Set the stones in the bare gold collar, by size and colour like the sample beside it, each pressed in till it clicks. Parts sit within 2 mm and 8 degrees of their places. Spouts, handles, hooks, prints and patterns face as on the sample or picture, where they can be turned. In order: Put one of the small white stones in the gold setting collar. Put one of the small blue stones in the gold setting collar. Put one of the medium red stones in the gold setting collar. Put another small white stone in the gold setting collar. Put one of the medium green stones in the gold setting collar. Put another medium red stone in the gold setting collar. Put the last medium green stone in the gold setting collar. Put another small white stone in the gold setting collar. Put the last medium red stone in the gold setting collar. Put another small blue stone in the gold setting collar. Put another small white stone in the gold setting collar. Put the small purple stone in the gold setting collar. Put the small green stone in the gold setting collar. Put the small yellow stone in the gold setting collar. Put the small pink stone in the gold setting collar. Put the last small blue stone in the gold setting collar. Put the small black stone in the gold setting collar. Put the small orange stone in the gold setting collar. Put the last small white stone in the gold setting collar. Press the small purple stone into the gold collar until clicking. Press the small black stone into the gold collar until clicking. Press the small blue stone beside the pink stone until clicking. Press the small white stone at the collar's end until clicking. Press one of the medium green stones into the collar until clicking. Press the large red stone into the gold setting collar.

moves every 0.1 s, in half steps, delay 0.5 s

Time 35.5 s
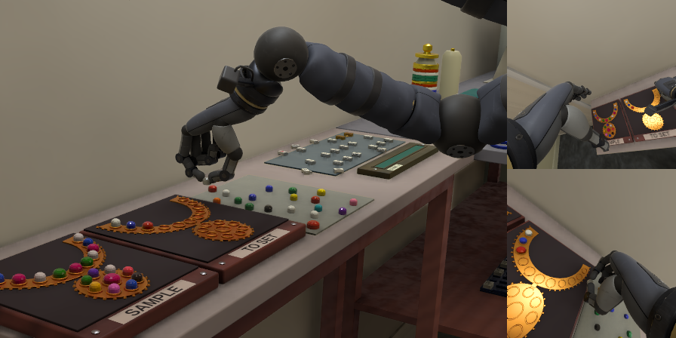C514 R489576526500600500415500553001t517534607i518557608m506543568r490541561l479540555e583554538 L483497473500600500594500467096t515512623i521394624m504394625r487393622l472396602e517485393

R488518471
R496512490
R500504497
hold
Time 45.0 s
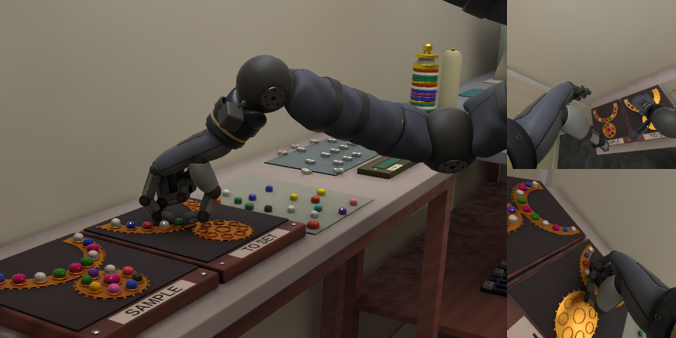C514 R481583500499600500403499523003t517534606i519558608m507545563r489543556l478541551e575557527 L483497473500600500594500467096t515512623i521394624m504394625r487393622l472396602e517485393

R505472527i498502500m500499509r500498507
R509472553l500499502e513480534
R512478577m500501504r500500503l500500502
R515488596r500500502l500500502
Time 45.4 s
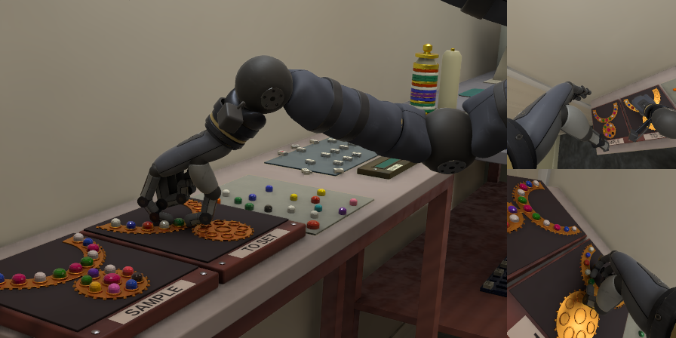C514 R481583499500600500403500523008t517530607i520561608m507545563r489543556l478541551e575557527 L483497473500600500594500467096t515512623i521394624m504394625r487393622l472396602e517485393

R516498603r500500502l501500502
R516500603m500500501l501500502
R516500603r500500502
R516502600
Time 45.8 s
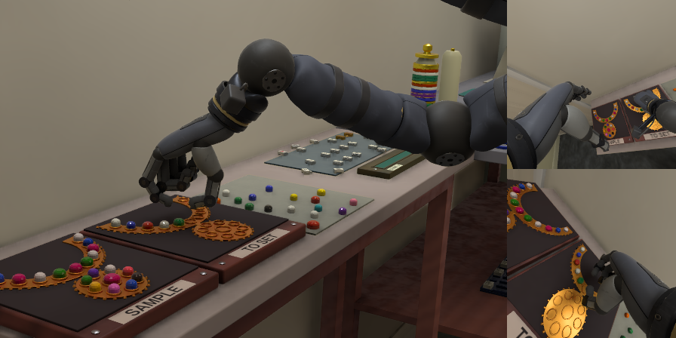C514 R482578505500600500403500523011t517529607i518566608m507543572r490541562l478539557e576554531 L483497473500600500594500467096t515512623i521394624m504394625r487393622l472396602e517485393

R516508600
R516514600
R514524589
R511534570
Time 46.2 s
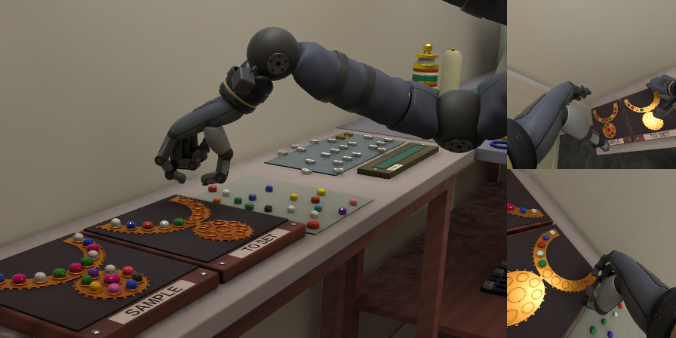C514 R485576527500600500403500523011t517529607i518566608m507544574r490541565l479539559e584552540 L483497473500600500594500467096t515512623i521394624m504394625r487393622l472396602e517485393

R506536540
R502530514
R501518502
hold
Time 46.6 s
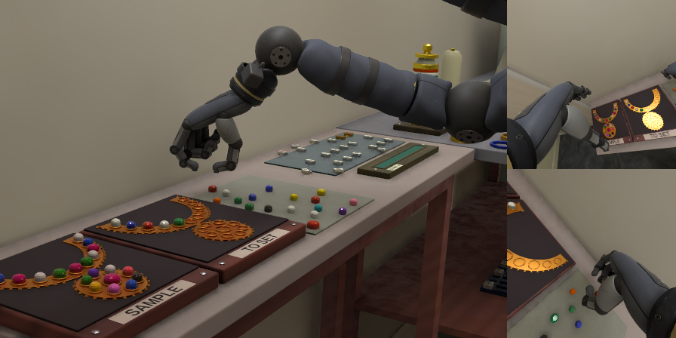C514 R488578550500600499403500523011t517529607i518566608m507544574r490541566l479539559e590549546 L483497473500600500594500467096t515512623i521394624m504394625r487393622l472396602e517485393

R500498500
hold
hold
hold
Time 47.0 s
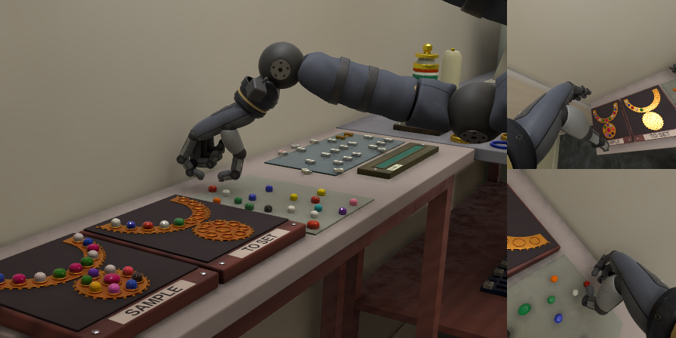C514 R490585560500600499403500523011t517529607i518566608m507544574r490541566l479539559e592550547 L483497473500600500594500467096t515512623i521394624m504394625r487393622l472396602e517485393

R500510500t500505500i500495500
R500518500
R502514499i500495500
Ri501495500
Rt500501500i501495500
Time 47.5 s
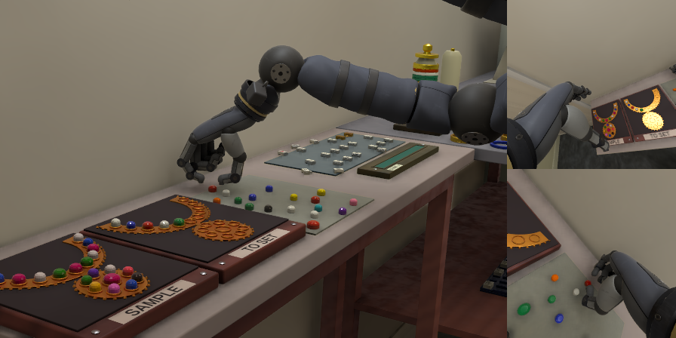C514 R490586560500600500403500523011t517529607i518566608m507544574r490541566l479539559e592550547 L483497473500600500594500467096t515512623i521394624m504394625r487393622l472396602e517485393

R500500500t500501500i501495500
Rt500499499i500499499
Rt500502498i500498498m500500499r500500498l500500499
Ri500497498m500500497r500500497l500500497
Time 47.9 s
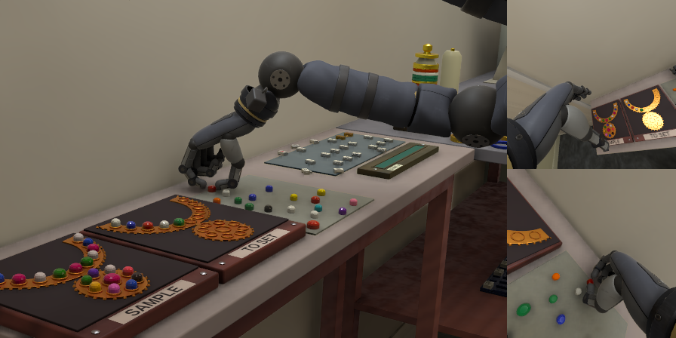C514 R490588560500600500403500523004t517533607i518561608m507544574r490541566l479539559e592551546 L483497473500600500594500467096t515512623i521394624m504394625r487393622l472396602e517485393

Rt501505498i501496498
R502496499i501495498m500500497r500500497l501501497
R500480497500498500500m500500497r500500497l501501498e501488507
R498462489500494500500m500500497l501501498e498482510
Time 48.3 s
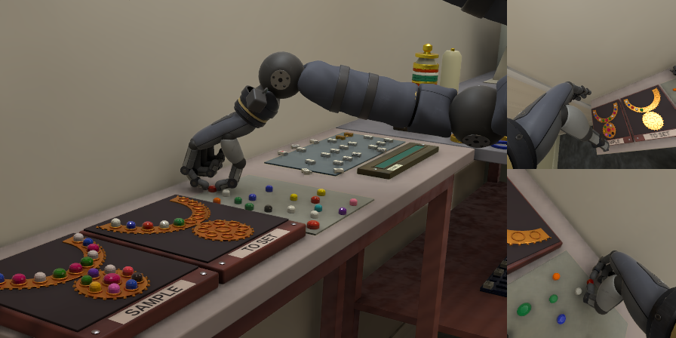C514 R490588560500600500403500523003t517533607i519557609m507544574r490541566l479539559e592551546 L483497473500600500594500467096t515512623i521394624m504394625r487393622l472396602e517485393

R496450459500490500500m500500497r500500497l500500498
R492448427500490500500
R489462406500490500500m500500497r500501497l500500498
R488480399500488500500
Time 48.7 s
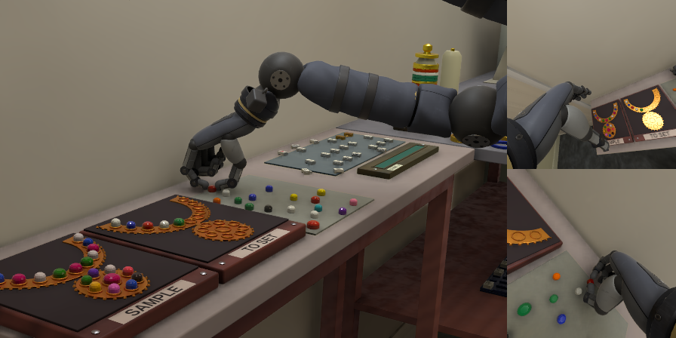C514 R490588560500600500403500523003t518533606i519558608m507544571r490541563l478540557e592551546 L483497473500600500594500467096t515512623i521394624m504394625r487393622l472396602e517485393

R489492396500488500500m500500497r500501497l500501498
R489496396500490500500
R489498396500488500500
R490502397500488500500m500501498r500501499l500501499
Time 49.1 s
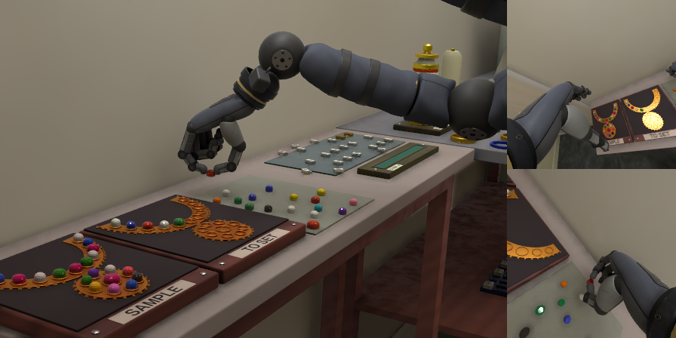C514 R489579551500600500401500517003t518533607i519558608m507544568r490540560l478540554e591549547 L483497473500600500594500467096t515512623i521394624m504394625r487393622l472396602e517485393

R491506404500490500500
R491510417499490498500
R494516444499490498500
R496518471500494500500
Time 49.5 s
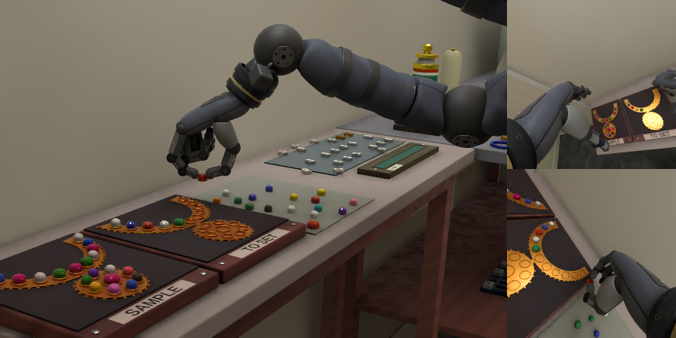C514 R487576531500600500400500509003t518533607i519558608m507544565r490541557l478541552e586551542 L483497473500600500594500467096t515512623i521394624m504394625r487393622l472396602e517485393

R499512490
hold
hold
R500500500500498500500
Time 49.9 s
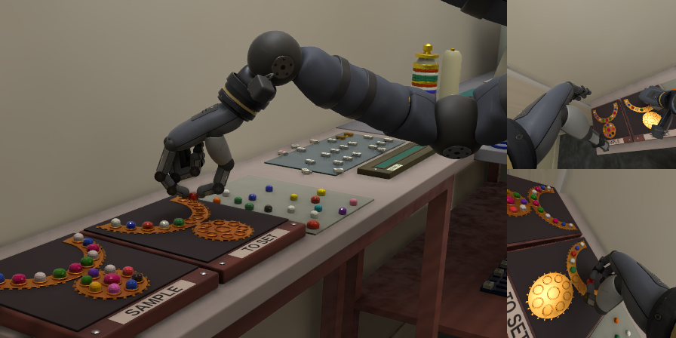C514 R484577507500600500400500500003t518533607i519558608m507545563r490542556l478542551e580554535 L483497473500600500594500467096t515512623i521394624m504394625r487393622l472396602e517485393

hold
hold
R500510500t500506497i501494497r500501500e504498505
R500518500t501509496i502491495m500500501
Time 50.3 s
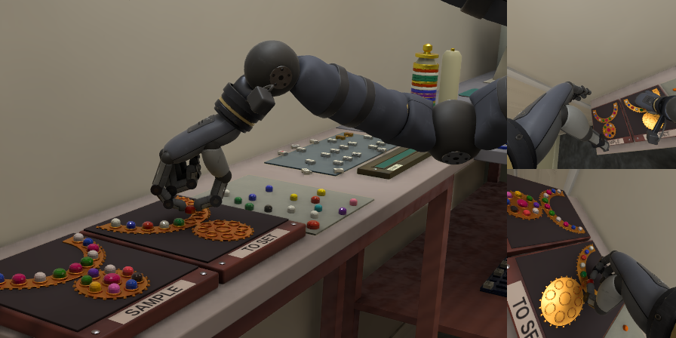C514 R484580504500600500400500497003t518533607i519558608m507545563r490542556l478542551e579555533 L483497473500600500594500467096t515512623i521394624m504394625r487393622l472396602e517485393

R501518502t501509495
R501514502t501510495i502490494
R502512499
R502516499m500500499
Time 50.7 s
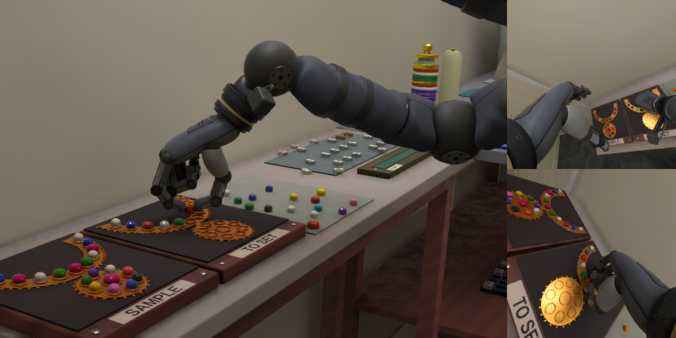C514 R484580504500600500400500496003t518533607i519558608m507545563r490542556l478542551e579555533 L483497473500600500594500467096t515512623i521394624m504394625r487393622l472396602e517485393

hold
R500514500
hold
hold
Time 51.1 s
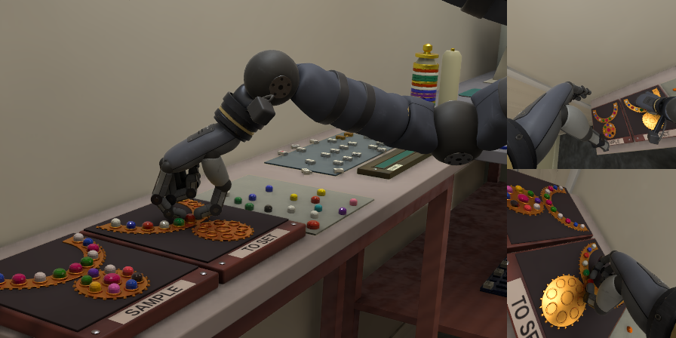C514 R484583504500600500400500496003t518533606i520558608m507545563r490543556l478542551e580556534 L483497473500600500594500467096t515512623i521394624m504394625r487393622l472396602e517485393

R499508498t500505498i500494497
R499504498t501500500i500499500
Rt500498500i500501500
R500502500t500497500i500503500
R500500500t500495502i500505500
R500496500t500495501i499507500m500499503r500499502l500499501
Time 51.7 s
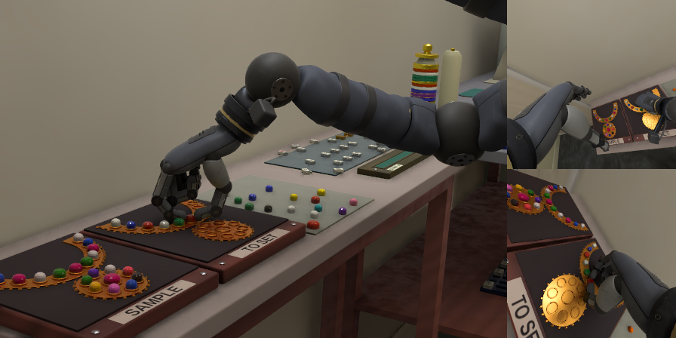C514 R484583504499600500400499497003t517534606i520558608m507545562r490543556l478542551e580556534 L484497473500600500594500467096t515512623i521394624m504394625r487393622l472396602e517485393

R502484499t500498500m500499507r500500504l501498505
R503476503m500499509r500498506l500499503
R514470522500496500500i499501500r500499503l501498506
R528470544500490500500i499500500m500500505r500497504
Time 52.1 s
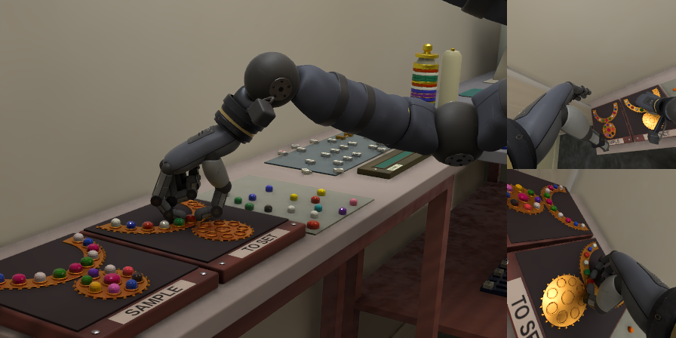C514 R484583504500600500400500496004t517533606i520558608m507545562r490543556l478542551e580556534 L483497473500600500594500467096t515512623i521394624m504394625r487393622l472396602e517485393

R544480568500484500500r500498503
R554492586500480500500r500499503l500500502
R557502593500478500500r500500502
R555510590500480500500
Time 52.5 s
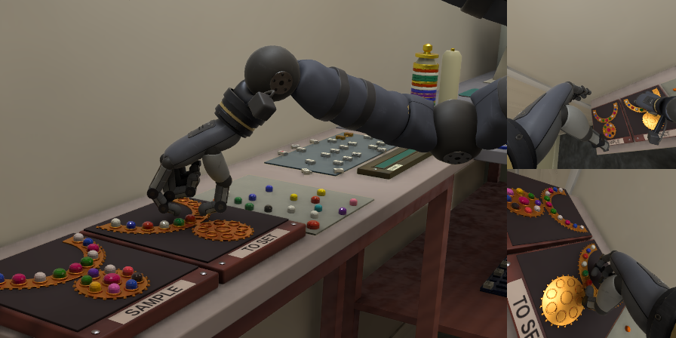C514 R484581504500600500400500496011t517528607i519565608m507544569r490542560l478540554e580555534 L483497473500600500594500467096t515512623i521394624m504394625r487393622l472396602e517485393

R547526575499480498500m499500501r500500502
R537538558499480498500
R522540534500484500500
R509534513500488500500
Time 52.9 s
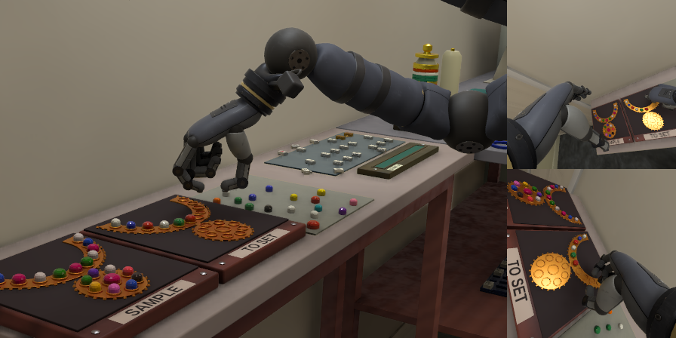C514 R493576518500600501401500485011t517528606i518565608m507544573r490539564l479539558e589553544 L483497473500600500594500467096t515512623i521394624m504394625r487393622l472396602e517485393

R503520503
hold
hold
hold
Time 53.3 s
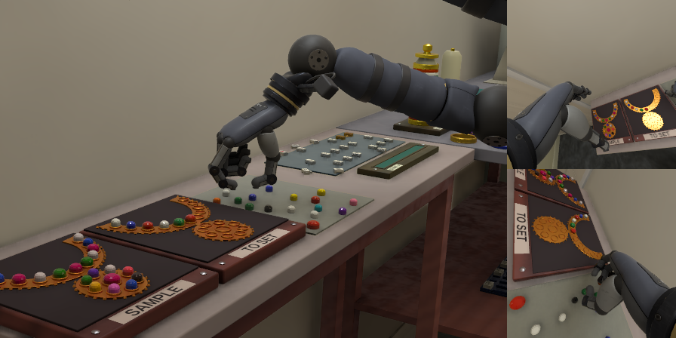C514 R503581535500600500405500470011t517528606i518565608m506543574r490540566l478539559e602552551 L483497473500600500594500467096t515512623i521394624m504394625r487393622l472396602e517485393

R500508500t500505500i500495500
R500518500
R500514500i500495500
Rt500502500i501495500
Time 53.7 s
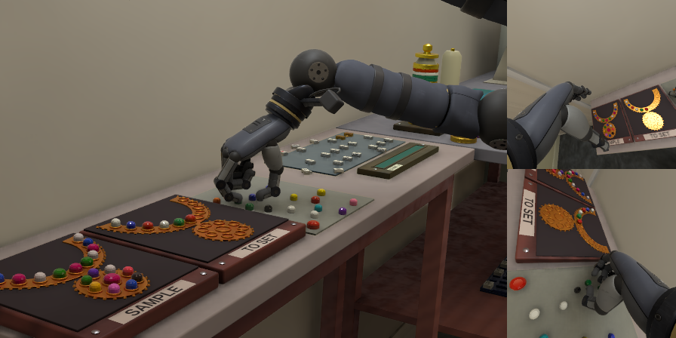C514 R505586537500600500406500465011t517528606i518566608m506543574r490540566l478539559e604553551 L483497473500600500594500467096t515512623i521394624m504394625r487393622l472396602e517485393

Ri501495500
Rt500501500i501495500
Rt500499499i500499499
Rt500501498i500498498m500500499r500501499
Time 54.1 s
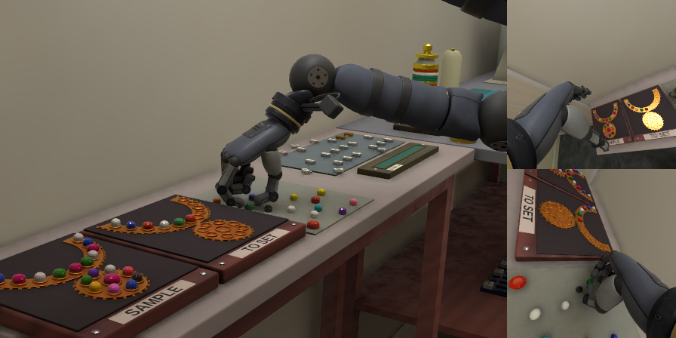C514 R505588537500600500406500465005t517532606i518562608m506543574r490540566l478539559e604554551 L483497473500600500594500467096t515512623i521394624m504394625r487393622l472396602e517485393

Rt501504497i501496497m501500497r500500497l501500497
hold
R500498500t501503499m500500497r500500497
R499480498500504500500t500501500i500497499m500500497r500500497l500500498
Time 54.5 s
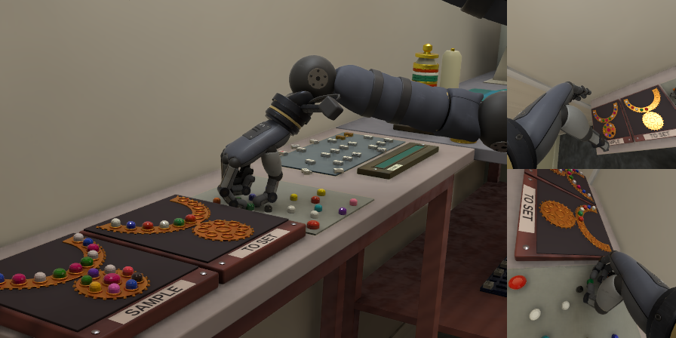C514 R505588537500600500406500465003t517533607i519558609m506543574r490540566l478539559e604554551 L483497473500600500594500467096t515512623i521394624m504394625r487393622l472396602e517485393

R495458491500508500500m500500497r500500497l500501498
R478446466500512500500m500500497r500501498
R460444439500516500500
R449462420500516500500
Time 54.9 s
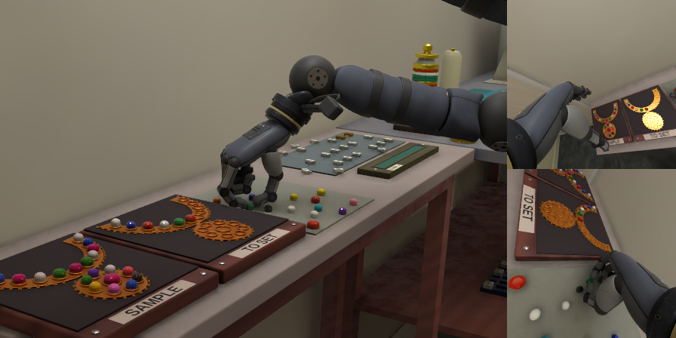C514 R505588537500600500406500465002t518534606i519558608m507543572r490540564l479539557e604554551 L483497473500600500594500467096t515512623i521394624m504394625r487393622l472396602e517485393

R442482412500516500500
R445500415500516500500
R452508427500516500500
R469516453501514502500
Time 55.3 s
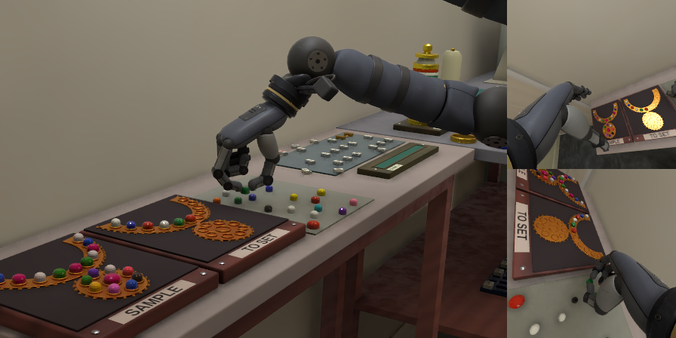C514 R501579532500600500404500472002t518533607i519558608m506544568r491540561l479540554e601552551 L483497473500600500594500467096t515512623i521394624m504394625r487393622l472396602e517485393

R486522475501510502500
hold
R500504497
R500500500
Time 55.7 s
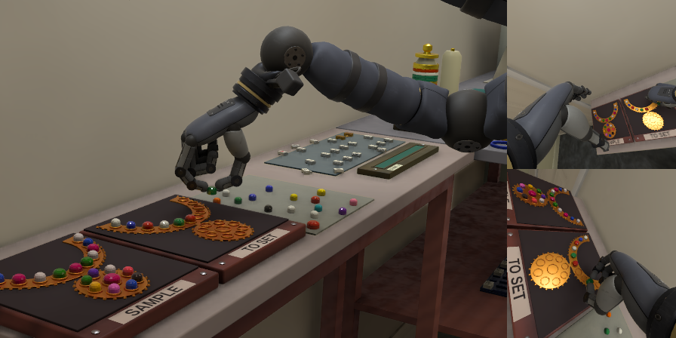C514 R489576514500600500401500484002t518533607i519558608m506543567r491541561l479540554e587552542 L483497473500600500594500467096t515512623i521394624m504394625r487393622l472396602e517485393

hold
R500502500t499502498i500497498
R501510502t499503498i500496498m500501499r499501499l500500499
R501516502i501496498m500501498r499501498l500501498
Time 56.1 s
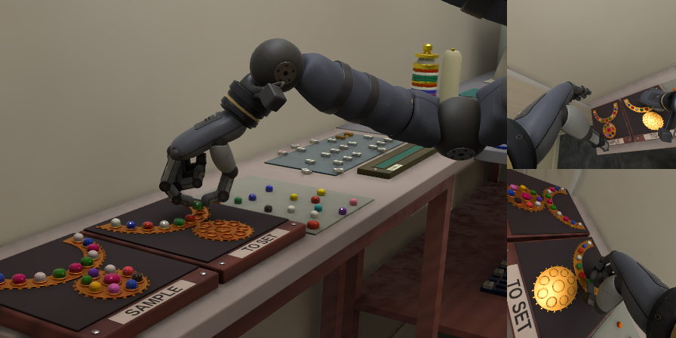C514 R486579509500600500400500490002t518533607i519558608m506543567r491541561l479540554e582554537 L483497473500600500594500467096t515512623i521394624m504394625r487393622l472396602e517485393

R501516502t500504498i501494498
R500514500m500500498r500501498
R500512500m500500498r500501498l500500499
R500516500t500505497
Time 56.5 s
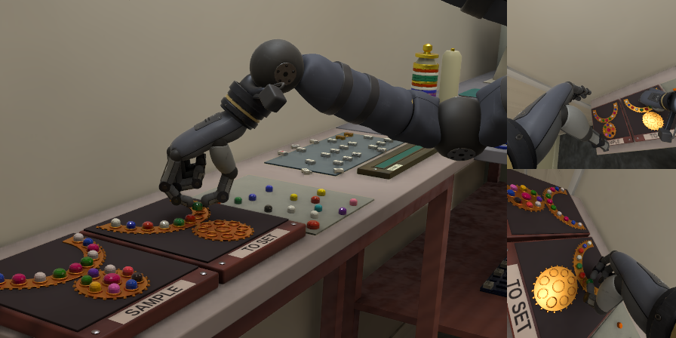C514 R486580509500600500400500490002t518533607i518558608m506543567r491541561l479540554e582554537 L483497473500600500594500467096t515512623i521394624m504394625r487393622l472396602e517485393

Rt500506497i501493497r500501498
Rt501507497m500501499l500501499
Rt501508496i502492496
Rt501509496i502491496
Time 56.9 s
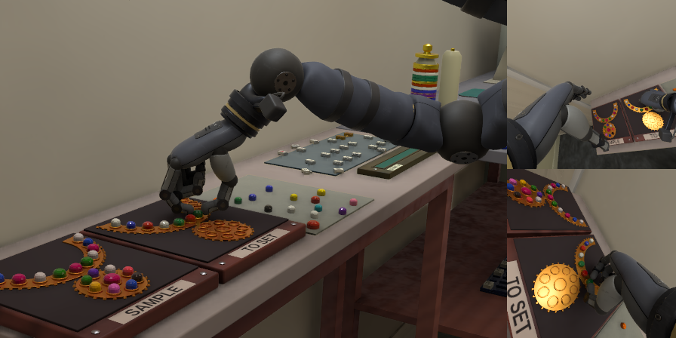C514 R486583509499600500401499490003t517533607i518557608m506544565r490542558l478541553e583556537 L483497473500600500594500467096t515512623i521394624m504394625r487393622l472396602e517485393

Rt501507497i502493497
R502510499t500502499i500497499
R502508499t500499500i500501500
R500506497t500497500i499502500
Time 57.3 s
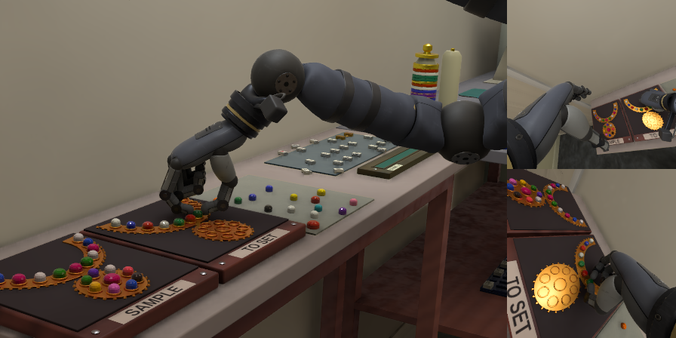C514 R486583509499600500401499490003t517533606i518558608m506545563r490543556l478542551e583556537 L484497473500600500594500467096t515512623i521394624m504394625r487393622l472396602e517485393

R500504500t500496500i499504500
R500500500t500495500i499504500
R500494500e498492504
R500484500t501500500i499503500m500499505r500500503l500498503e497488505
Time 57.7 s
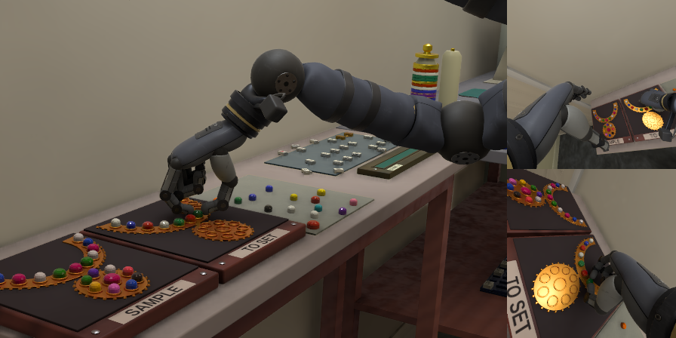C514 R486583509499600500401499490003t517533606i519558608m506545563r490543556l478542551e583556537 L483497473500600500594500467096t515512623i521394624m504394625r487393622l472396602e517485393

R504476502m500500506r500500504l500499503
R522472510m500500506r500499503l500499503
R545472521m500500505r500498506l501498504
R570480535m500499505
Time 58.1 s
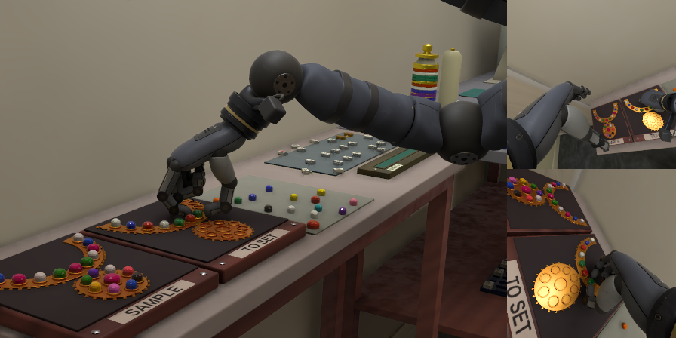C514 R486583509500600500401500490010t517529606i518562608m506545563r490543556l478542551e583556537 L483497473500600500594500467096t515512623i521394624m504394625r487393622l472396602e517485393

R587490541m500500502r500500503l501499503
R592498544m500500502r500500502
R591502543m500500501l500500502
R591506543
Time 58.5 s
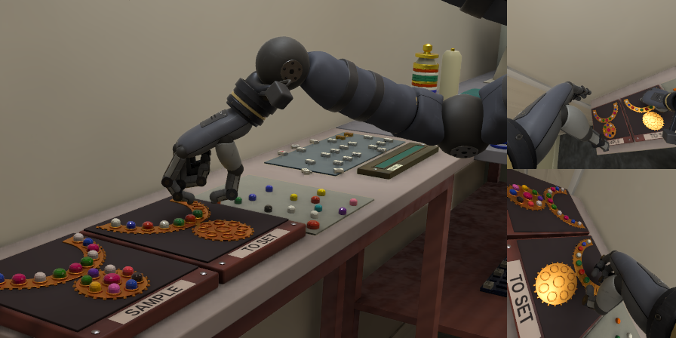C514 R489578510500600500400500490010t518529606i518564608m506545569r490542560l478541554e584554539 L483497473500600500594500467096t515512623i521394624m504394625r487393622l472396602e517485393

R588514543m500499501r500499501
R575528538
R559538528
R533538516
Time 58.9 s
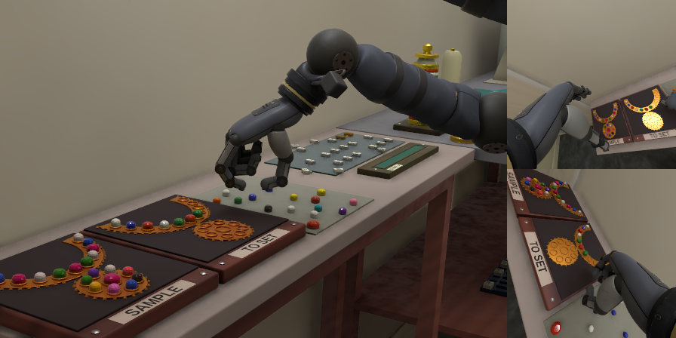C514 R505576518499600500400499490010t518529606i518564608m506544572r490541564l479539558e600554549 L483497473500600500594500467096t515512623i521394624m504394625r487393622l472396602e517485393

R511532506
R501518502
hold
hold
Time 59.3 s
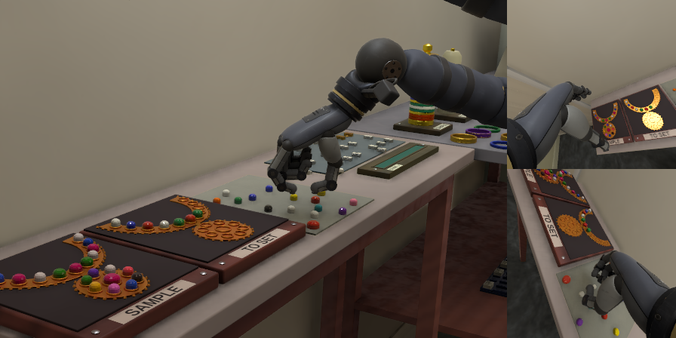C514 R524579527499600500400499490009t518529606i518564608m506543574r490540566l478539559e622551557 L483497473500600500594500467096t515512623i521394624m504394625r487393622l472396602e517485393

hold
R499510498t500505500i501495500
R499518498
R500514500i501495500
